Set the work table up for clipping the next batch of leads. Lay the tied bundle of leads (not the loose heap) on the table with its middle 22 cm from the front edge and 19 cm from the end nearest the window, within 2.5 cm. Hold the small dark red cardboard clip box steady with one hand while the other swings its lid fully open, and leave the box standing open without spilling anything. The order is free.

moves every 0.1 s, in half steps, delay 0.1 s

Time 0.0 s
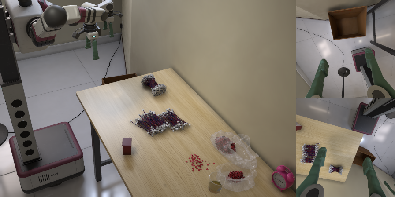C539 R442711588500600500453500589100e419639536 L447759733500600500546500411100e396723704

hold
R500504500 L500504500
R500518500e500518500 L500518500e500518500
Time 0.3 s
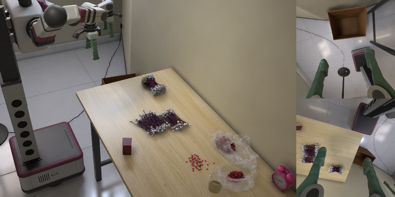C539 R443711588500600500453500589100e419639536 L447759733500600500546500411100e396723704

R500534500e500536500 L500536500e500536500
R500546500e500544500 L500546500e500544500
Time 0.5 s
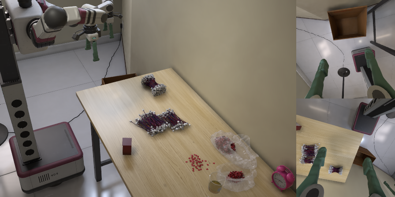C539 R442713588500600500453500589100e419641536 L447761733500600500546500411100e396724704

R500552500e503542503 L500552500e499544499
R500548500e501540501 L500546500e499542499
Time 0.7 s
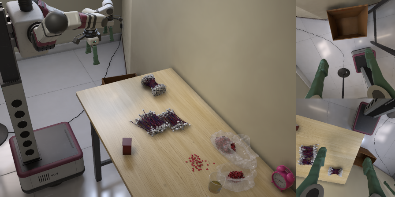C539 R442718588500600500453500589100e419646536 L447766733500600500546500411100e396729704

R500538500e500540500 L500538500e500540500
R499534501e499540499 L500534500e501538501
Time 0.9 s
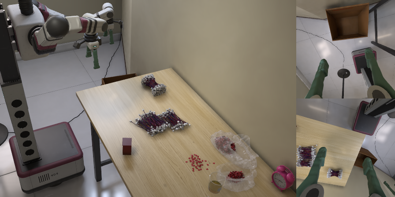C539 R443725588500600500453500589100e419650536 L447773733500600500546500411100e396734704

R499528501e496540498 L499528501e501538501
Re496524498
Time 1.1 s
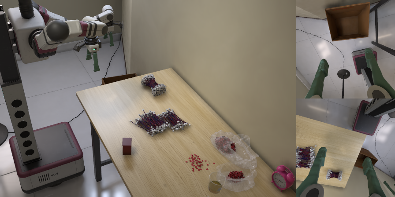C539 R442728588500600500453500589100e419655536 L447777733500600500546500411100e396738704

hold
hold
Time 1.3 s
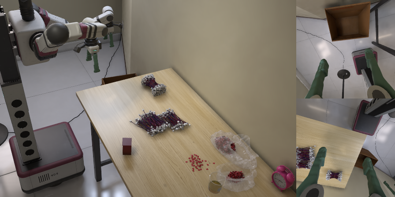C539 R443729588500600500453500589100e418658536 L447777733500600500546500411100e396741704

L499502499
hold
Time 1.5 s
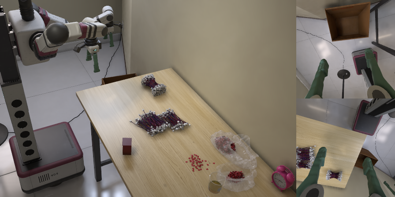C539 R442729588500600500453500589100e418658536 L447777733500600500546500411100e396741704

R501502499500502500500
R513502494500514497500
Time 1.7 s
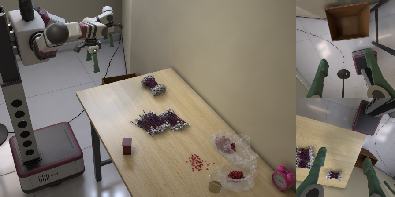C539 R442729588500600500453500589100e419657536 L447777733500600500546500411100e396741704

R525502488500530492497 L500500500
R541502482502548487500
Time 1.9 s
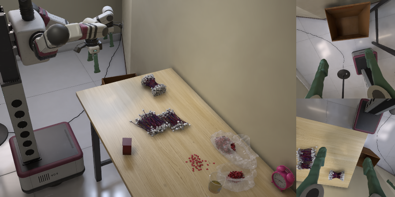C539 R444729587502600500460501592100e419659535 L447777733500600500546500411100e396741704

R552504474502562485495
R560506470502570482500
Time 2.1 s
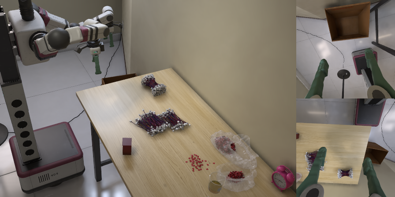C539 R449729585507600500480501598100e420662533 L447777733500600500546500411100e396741704

R560506468504572480500
R558506466505574482497
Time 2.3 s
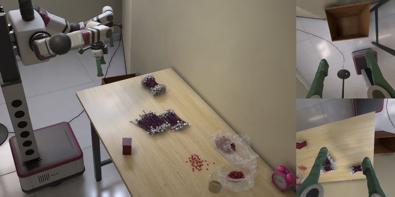C539 R456730581513599499507500600095e421666530 L447777733500600500546500411100e396741704

R557506465506574483495
R554508464508572482500
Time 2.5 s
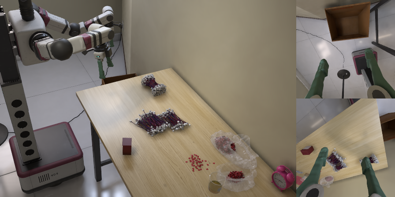C539 R462731577519598497535496594091e423671528 L447777733500600500546500411100e396741704

R553508466509572481500e515546487
R550510466509572481500e504514496
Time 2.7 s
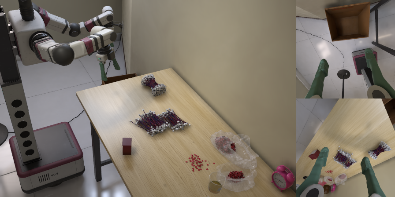C539 R467732575523597495553492585090e424676526 L447777733500600500546500411100e396741704

R549510464511572482496e494476508
R544510463512572481500e492472512
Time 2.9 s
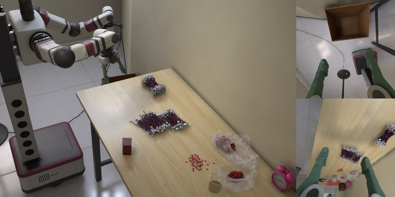C539 R474733570529595491577483561089e425678526 L447777733500600500546500411100e396741704

R540510461512570481500e503510497
R539512459515570481500e508536488
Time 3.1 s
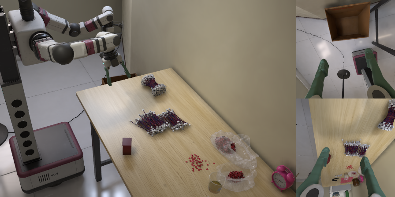C539 R479734565532594487589475537086e424675527 L447777733500600500546500411100e396741704

R537516458515570481496e512550486
R535518458515570481500
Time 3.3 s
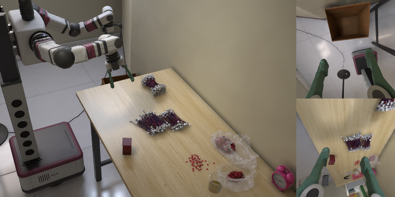C539 R483736561534592483594467511085e425679525 L447777733500600500546500411100e396741704

R533518459515572481500
R529518458514572479500
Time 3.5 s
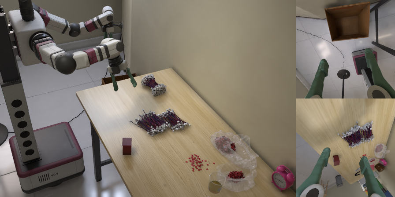C539 R487738556536591479590461483082e426684524 L447777733500600500546500411100e396741704

R526520457514570479496
R523522457514570479500
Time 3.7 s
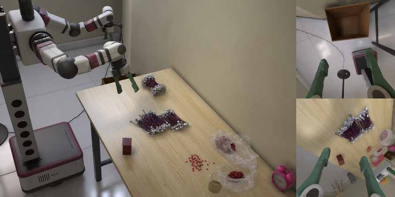C539 R490740551536590474579456458081e428690523 L447777733500600500546500411100e396741704

R522524459514570477500
R518526460514572477500
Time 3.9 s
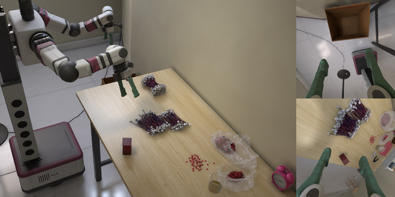C539 R493743546536588470561453436078e429694523 L447777733500600500546500411100e396741704

R515526460514572477497
R513526461513570475500
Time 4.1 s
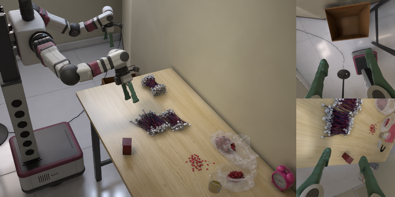C539 R494746542535587465537453420077e429698523 L447777733500600500546500411100e396741704

R510528461510570475500
R506530459510570475500
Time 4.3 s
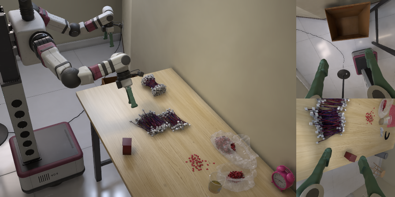C539 R496749537532586460510455411075e430702524 L447777733500600500546500411100e396741704

R503532462508570474496
R500534465507570472500
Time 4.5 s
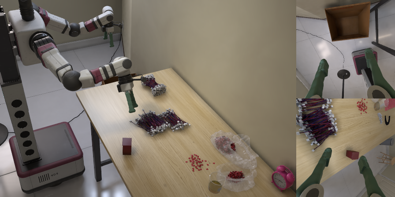C539 R497752533529584454481458411074e431706524 L447777733500600500546500411100e396741704

R498534464507570472500
R495536464504570472500
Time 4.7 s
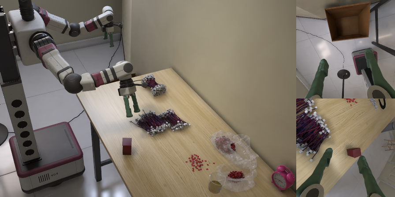C539 R497755530526583451461462416071e432710525 L447777733500600500546500411100e396741704

R490536468503570470497
R487536471502568469500
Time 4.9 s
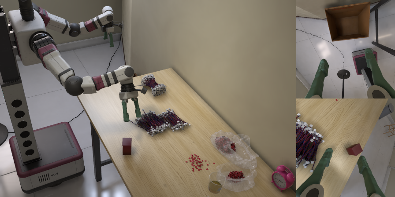C539 R496760525519581445431472434070e433714526 L447777733500600500546500411100e396741704

R486538472499568469500
R484538474497566470500
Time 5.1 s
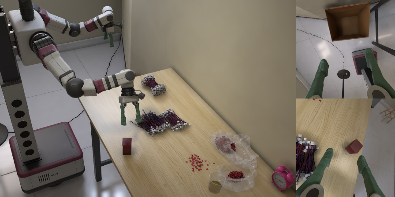C539 R495763523515580442417479448068e433718527 L447777733500600500546500411100e396741704

R484534479496560471500
R487526485495546477500
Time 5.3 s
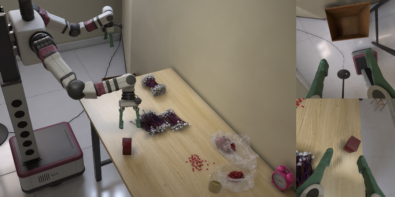C539 R493769519508577437403491477068e433722529 L447777733500600500546500411100e396741704

R491516490497530484497
R495508494497516494497
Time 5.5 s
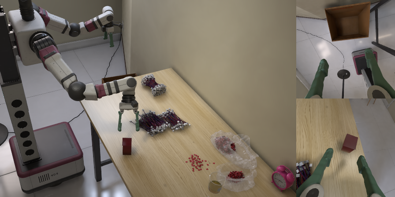C539 R491771518504576435400498493068e434725530 L447777733500600500546500411100e396741704

R499502499499504499497
R499500501500500500497
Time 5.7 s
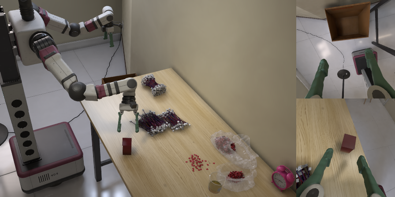C539 R491772517502575434400500497068e434726531 L447777733500600500546500411100e396741704

hold
hold
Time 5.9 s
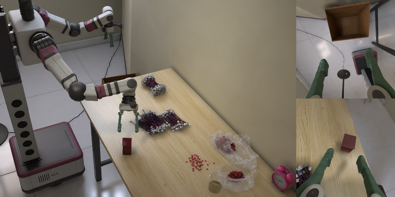C539 R491772517502575434400500497065e434726531 L447777733500600500546500411100e396741704

hold
R501512489
R500526476
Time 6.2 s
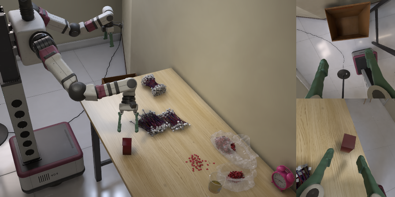C539 R491772517502575434400500497065e434726531 L447777733500600500546500411100e396741704

R499540466500498500497
R499546460500498500495
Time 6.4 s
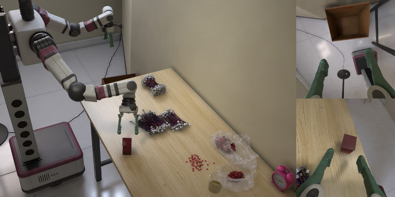C539 R491774516502575434400500497065e433727531 L447777733500600500546500411100e396741704

R499542463
R500534470
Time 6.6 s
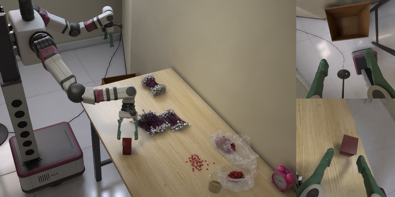C539 R491780510502575434400499497065e432728531 L447777733500600500546500411100e396741704

R501526477500500497496
R502520482
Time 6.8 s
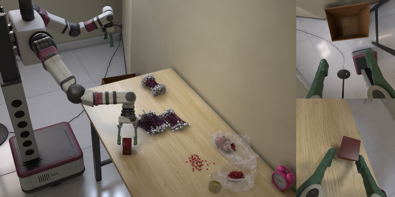C539 R491784507502575434400499497060e432729531 L447777733500600500546500411100e396741704

R501512489
hold
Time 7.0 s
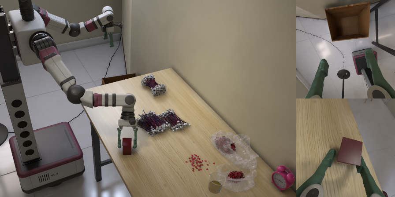C539 R491786505502575434400500497056e432730531 L447777733500600500546500411100e396741704

hold
R499498501500500500479
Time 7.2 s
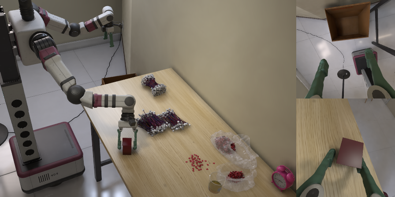C539 R491787504502575434400500497056e432730531 L447777733500600500546500411100e396741704

hold
hold
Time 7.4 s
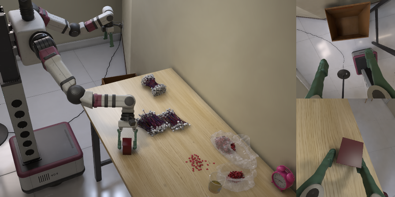C539 R491787504503575434400500497052e432730531 L447777733500600500546500411100e396741704

hold
hold
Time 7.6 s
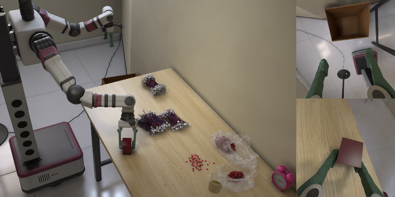C539 R491787504502576434400500497040e432730531 L447777733500600500546500411100e396741704

hold
R500500500500500500496
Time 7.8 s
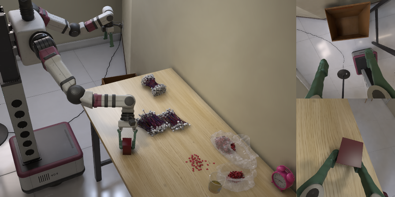C539 R491787504502576434400500497038e432730531 L447777733500600500546500411100e396741704

hold
hold
hold
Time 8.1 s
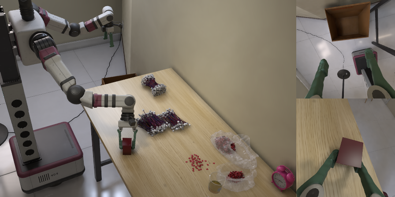C539 R491787504502576434400500497038e432730531 L447777733500600500546500411100e396741704

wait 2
R501478507500496500500 L501500499499500499500
R502456514500490500500 L503502497496500498496
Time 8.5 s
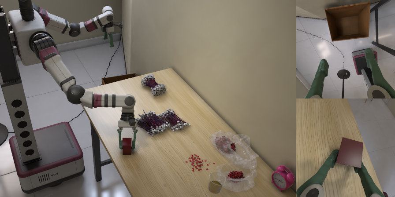C539 R491787504502576434400500497038e432730531 L447777733500600500546500411100e396741704

R504450531500480500500 L502502496493500498500
R506454548500470500500 L503500494490500495493
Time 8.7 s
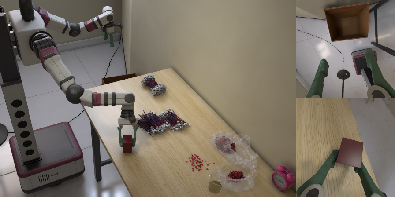C539 R491784505504575435400501494038e431728529 L447777732500600499546499411100e396741704

R507462558500464503500 L505500493490500495500
R508468563501460501500 L505502493489500494492
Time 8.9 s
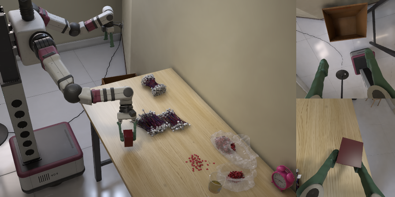C539 R492777511513575435402501482038e429725527 L448778732502600495546495411098e396740705

R510472574500456500500 L506502492486500494500
R513478588500450500500 L506502489485500495495
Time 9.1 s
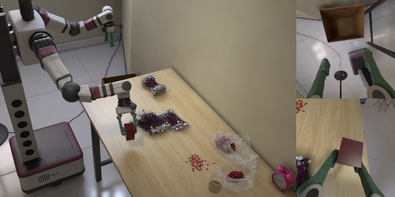C539 R493773518522575438406500467038e428722525 L448778731504600491546490412090e395741706

R512484603500446500500 L508500488483500494500
R513488610501442501500 L511498488482500492494
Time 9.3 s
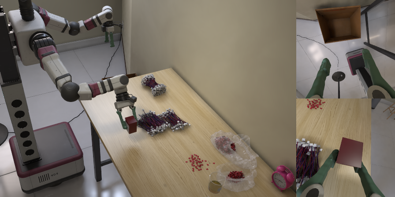C539 R494771527533575443413500450038e428721524 L449778730506599485546484412086e395740707

R511490614503440500500 L509496486482500492500
R509492614503440500500 L509494483482500492493
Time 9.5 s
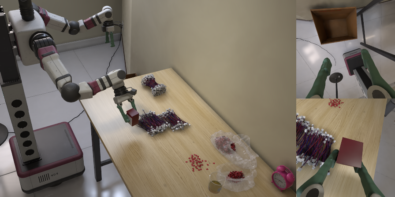C539 R495769539544575451426499432038e428723525 L450778728508597479545477414081e394740709

R504494609501440499500 L508492485481500493500
R502494603500440500500 L508492485479500492492
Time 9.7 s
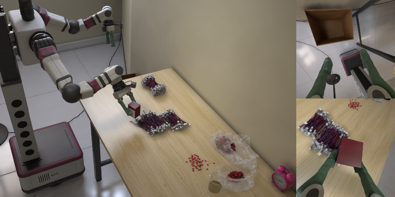C539 R496768552554576463443500418038e428725526 L451777727511595472545470416075e394739710

R498496602500440500500 L508490485481500491500
R492498602503440500500 L506488486481500493491
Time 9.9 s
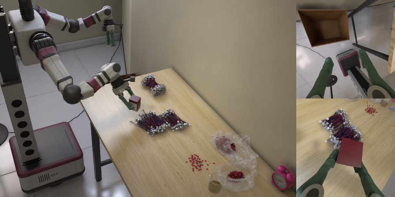C539 R497768563561575476464500407038e429728527 L452777725514593465544462418069e393739712

R491498600503438500500 L506484483481500493500
R491498600500438500500 L506482483481498493490
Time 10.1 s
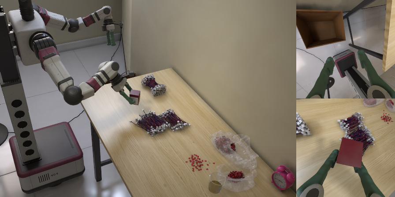C539 R496767574565575490485500401038e429730529 L453775723516589458542455421063e392738714

R488498600500440500500 L505482485479498492500
R486496601503440500500 L505482487479500492489
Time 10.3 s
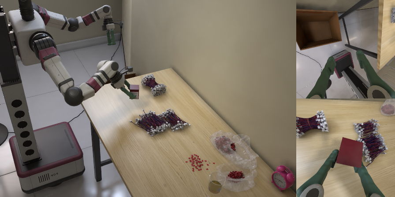C539 R495767583565576502503500400038e429733531 L453774722518587453542450424059e392738715

R482496600503440500500 L505480487481500493500
R478498598500440500500 L506478486481500493487
